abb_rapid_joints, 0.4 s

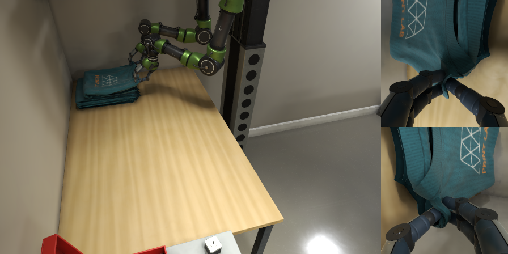R joints 13 -11 114 1 -101 -13, 486 -288 949, 69 1 -73, 73 0 69, 0, tips 0 -8 146, 12 5 147, -12 6 148. L joints -44 6 97 -2 -100 44, 481 -73 948, 68 0 -73, -73 0 -68, 0, tips 0 9 146, 12 -7 147, -12 -7 148. Torso joints 749. Base. Camera 573 1290 1716, -22 -74 -64, -96 28 1
T_ROB_R: MoveAbsJ [12.6,-10.5,114.4,0.8,-100.6,-12.9], vmax, fine, tool0;
T_ROB_R: g_MoveTo 0.0;
T_ROB_R: Set_thumb [0.0,-8.1,146.4];
T_ROB_R: Set_index [11.5,5.5,147.4];
T_ROB_R: Set_middle [-11.5,6.3,147.8];
T_ROB_L: MoveAbsJ [-44.4,5.8,97.0,-2.1,-100.4,44.0], vmax, fine, tool0;
T_ROB_L: g_MoveTo 0.0;
T_ROB_L: Set_thumb [0.0,9.1,146.0];
T_ROB_L: Set_index [11.5,-6.7,147.1];
T_ROB_L: Set_middle [-11.5,-6.7,147.5];
Set_torso [748.7];
Set_base [0.0,0.0,0.0];

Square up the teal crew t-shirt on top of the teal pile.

T_ROB_R: MoveAbsJ [13.2,-13.9,116.4,0.9,-98.4,-13.4], vmax, fine, tool0;
T_ROB_R: g_MoveTo 0.4;
T_ROB_R: Set_thumb [0.0,27.8,121.5];
T_ROB_R: Set_index [11.5,-22.4,130.6];
T_ROB_R: Set_middle [-11.5,-23.5,130.1];
T_ROB_L: MoveAbsJ [-46.2,3.5,98.7,-2.6,-99.2,46.1], vmax, fine, tool0;
T_ROB_L: Set_thumb [0.0,-26.5,121.8];
T_ROB_L: Set_index [11.5,20.9,130.8];
T_ROB_L: Set_middle [-11.5,22.7,130.1];
